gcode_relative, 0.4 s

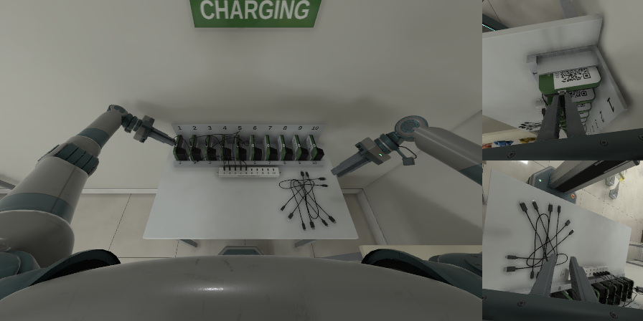R 457 -398 221, -15 55 -82, 0 83 56, 28. L 694 369 136, 1 -70 -72, 100 0 1, 11. Base. Head 0 56. Camera 127 -1 804, 56 0 -83, 0 -100 0

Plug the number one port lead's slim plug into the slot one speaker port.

T2 G91 G1 X-0.3 Y-0.7 Z-6.3 A0.0 B0.0 C0.0 S0.0
